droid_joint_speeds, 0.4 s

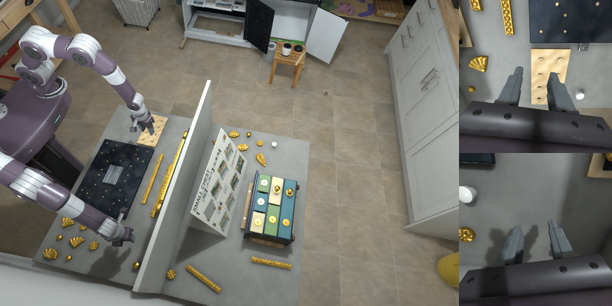R joints 8 74 22 49 1 35 63, 553 -259 75, 1 1 -100, 95 32 1, 42. L joints 10 37 42 85 0 16 74, 424 248 152, 0 0 -100, -99 10 0, 41. Torso joints 934. Base. Camera 1017 -348 1255, -12 47 -87, 95 30 3

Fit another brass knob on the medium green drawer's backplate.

[0.00, -0.03, 0.02, 0.03, 0.00, -0.02, 0.00, 0.56, 0.01, -0.01, 0.01, 0.02, 0.01, -0.01, -0.01, 0.56, 0.000, 0.155, -0.137, -0.048]
